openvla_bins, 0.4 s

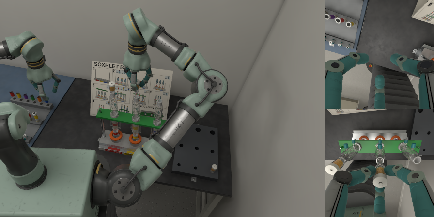R -98 -90 854, -10 66 74, 77 52 -36, 18, tips 0 -16 147, 15 9 147, -15 9 147. L -499 -68 992, -10 66 74, 75 -44 49, 44, tips 0 30 147, 26 -15 147, -26 -15 147. Base. Camera 1008, 10 -67 -74

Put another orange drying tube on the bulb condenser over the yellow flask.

126 137 137 128 128 128 6 128 128 128 128 128 128 128 128 128 128 128 128 128 128 128 79 128 128 128 128 128 128 128 128 128 128 128 128
